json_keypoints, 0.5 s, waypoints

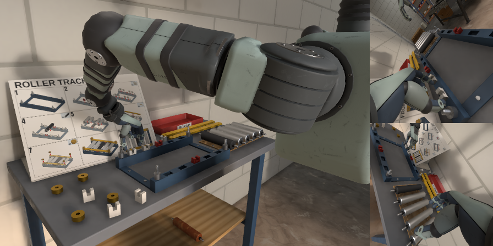R 400 -340 184, -1 1 -100, 91 42 0, 59, tips 13 4 104, 18 76 105, 3 75 105, -10 76 102. L 582 122 64, 1 -1 -100, 0 100 -1, 27, tips 13 -12 104, 13 -66 105, 5 -36 59, -8 -34 51. Base. Camera -71 536 375, 68 -67 -29, -70 -71 2
{"right": {"points": [401.4, -341.5, 304.2, 364.1, -356.6, 184.4, 436.3, -323.6, 184.1], "thumb": [12.6, 3.6, 104.5], "index": [17.6, 75.7, 105.3], "middle": [3.4, 75.4, 105.2], "ring": [-10.4, 76.1, 102.2]}, "left": {"points": [580.5, 122.9, 184.1, 582.0, 145.0, 63.8, 582.2, 98.3, 64.3], "thumb": [12.9, -11.9, 104.1], "index": [12.9, -66.1, 105.3], "middle": [5.5, -36.3, 58.8], "ring": [-8.3, -34.4, 51.3]}, "base": [0.0, 0.0, 0.000]}

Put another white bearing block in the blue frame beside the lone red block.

{"right": {"points": [400.9, -341.0, 304.6, 363.5, -356.3, 184.8, 436.1, -323.2, 184.5], "thumb": [12.7, 3.3, 104.4], "index": [17.6, 76.0, 105.1], "middle": [3.4, 75.5, 105.3], "ring": [-10.5, 75.7, 102.2]}, "left": {"points": [549.2, 140.5, 234.6, 556.3, 164.6, 114.4, 545.0, 114.0, 114.8], "thumb": [12.9, -9.3, 104.0], "index": [13.2, -68.5, 105.3], "middle": [5.5, -36.4, 61.7], "ring": [-8.3, -33.7, 54.9]}, "base": [-0.1, -0.2, 0.000]}
